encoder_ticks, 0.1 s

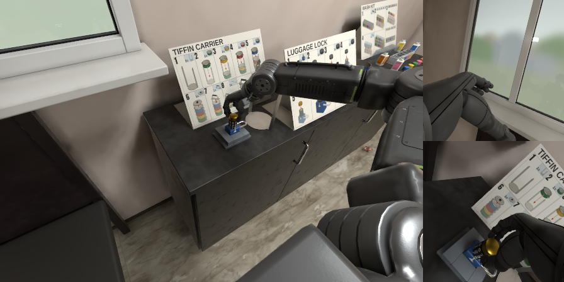R joints 111 77 -121 103 80 -46 21, 525 -386 101, -3 -1 -100, 99 16 -3, 31, tips 13 18 104, 20 61 105, 5 62 105, -8 33 55, -18 33 50. L joints 74 114 -13 131 90 -65 98, 339 358 528, 80 -39 -46, -57 -75 -34, 81, tips 13 10 103, 18 -89 104, 3 -89 105, -11 -90 102, -24 -88 86. Torso joints 680. Base. Head -32 46. Camera 119 -43 525, 59 -37 -72, -53 -85 0
3314,2923,673,3216,2959,1529,2286,31,13,18,104,20,61,105,5,62,105,-8,33,55,-18,33,50,2894,3343,1899,3534,3072,1308,3164,81,13,10,103,18,-89,104,3,-89,105,-11,-90,102,-24,-88,86,680,0,0,2048,1685,2572

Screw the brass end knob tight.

3242,2898,743,3067,3360,1501,1631,29,13,20,104,20,59,105,5,59,105,-8,33,55,-17,33,50,2893,3343,1900,3535,3071,1308,3165,81,13,10,103,18,-89,104,3,-89,105,-11,-90,102,-24,-88,86,680,0,0,2048,1685,2572
